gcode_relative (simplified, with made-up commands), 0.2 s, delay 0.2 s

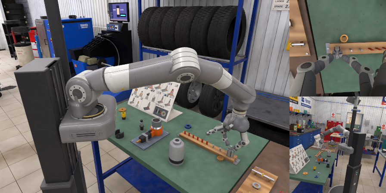R 738 42 93, -2 3 -100, -56 83 3, 24, tips 0 -24 175, 30 125 157, 0 23 178, -30 124 157. Base. Camera 229 -784 752, 8 91 -40, 100 -9 -2

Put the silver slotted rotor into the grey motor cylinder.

G91 G1 X-0.9 Y0.3 Z-0.9
